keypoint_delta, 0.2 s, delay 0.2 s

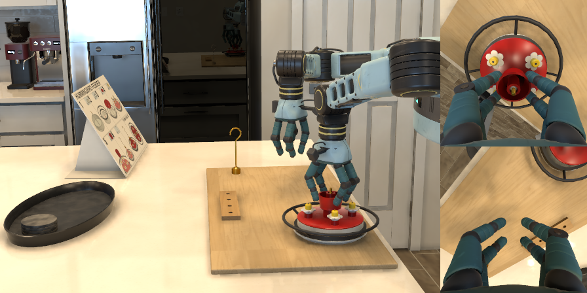R 173 412 1635, 0 100 0, -61 0 -80, 23, tips 19 -19 131, 19 20 131, -19 19 131, -19 -19 131. L 241 465 1411, 0 100 0, -76 0 65, 36, tips 19 26 131, 19 -26 131, -19 -26 131, -19 26 131. Base. Camera 567, 0 24 97, 100 2 0

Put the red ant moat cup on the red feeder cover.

R499504515496500518485500492t500493500i500507500m500507500r500493500 L499501501498501501505500495t500502500i500498500m500498500r500502500 B500500500
